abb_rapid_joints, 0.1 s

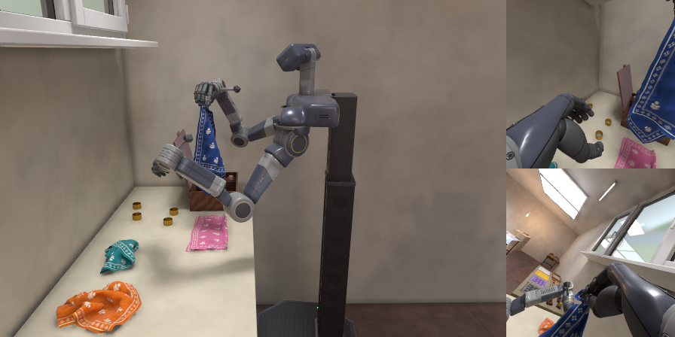R joints 18 74 -33 93 106 -65 -22, 424 64 1337, 2 77 -64, 2 64 77, 0, tips 16 44 122, 22 50 126, 3 47 126, -13 47 122, -27 49 109. L joints 35 48 -7 80 76 -106 -12, 516 231 1101, -15 -65 -74, -84 48 -26, 50, tips 15 -14 124, 21 -79 125, 4 -79 125, -12 -80 122, -28 -82 110. Torso joints 612. Base. Camera 42 1574 1542, 12 -95 -29, -99 -13 0
T_ROB_R: MoveAbsJ [18.4,73.8,-32.5,93.1,105.6,-65.4,-21.6], vmax, fine, tool0;
T_ROB_R: g_MoveTo 0.0;
T_ROB_R: Set_thumb [16.1,44.5,121.9];
T_ROB_R: Set_index [21.8,50.0,125.5];
T_ROB_R: Set_middle [3.2,46.7,125.6];
T_ROB_R: Set_ring [-12.9,46.9,121.8];
T_ROB_R: Set_little [-27.3,48.7,109.0];
T_ROB_L: MoveAbsJ [34.6,48.4,-6.9,79.8,75.6,-105.8,-11.7], vmax, fine, tool0;
T_ROB_L: g_MoveTo 50.3;
T_ROB_L: Set_thumb [14.8,-14.0,124.1];
T_ROB_L: Set_index [21.1,-79.1,125.5];
T_ROB_L: Set_middle [3.9,-79.5,125.1];
T_ROB_L: Set_ring [-12.4,-79.9,122.0];
T_ROB_L: Set_little [-27.6,-81.6,109.5];
Set_torso [612.2];
Set_base [0.0,0.0,0.0];

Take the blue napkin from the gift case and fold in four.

T_ROB_R: Set_thumb [20.6,75.3,103.3];
T_ROB_R: Set_index [18.4,25.7,113.1];
T_ROB_R: Set_middle [5.3,35.5,118.8];
T_ROB_R: Set_ring [-12.9,46.8,121.8];
T_ROB_R: Set_little [-28.0,48.7,108.7];
T_ROB_L: MoveAbsJ [33.4,49.2,-7.4,79.3,75.8,-105.9,-11.2], vmax, fine, tool0;
T_ROB_L: g_MoveTo 50.5;
T_ROB_L: Set_thumb [14.9,-13.8,124.1];
T_ROB_L: Set_index [21.0,-79.1,125.4];
T_ROB_L: Set_middle [4.0,-79.8,125.1];
T_ROB_L: Set_ring [-12.3,-80.1,122.1];
T_ROB_L: Set_little [-27.5,-81.8,109.5];
Set_base [0.0,-0.1,0.0];
